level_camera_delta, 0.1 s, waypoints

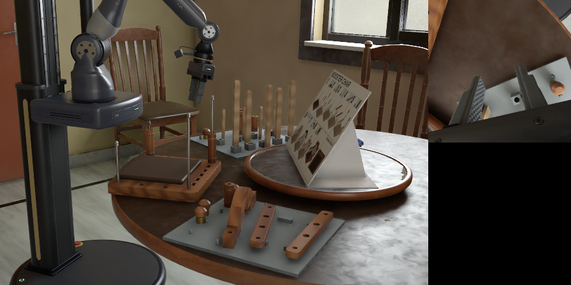R -61 352 1799, -19 97 -11, -46 1 89, 41. Base. Camera 535, 0 27 96, 100 -1 0

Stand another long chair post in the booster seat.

R530507536497482504500 B500501501
